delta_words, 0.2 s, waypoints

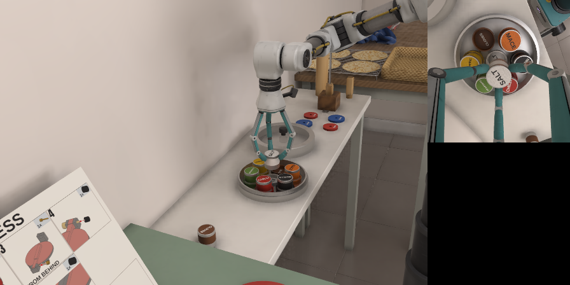R 120 625 1157, 0 100 -1, 2 -1 -100, 39, tips 0 -25 199, 22 13 199, -23 13 199. Camera 724, -3 44 90, 100 8 0

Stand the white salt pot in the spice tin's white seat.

R down 2 away 6 tipaway 0 close 15t500513497i483491495m516490495
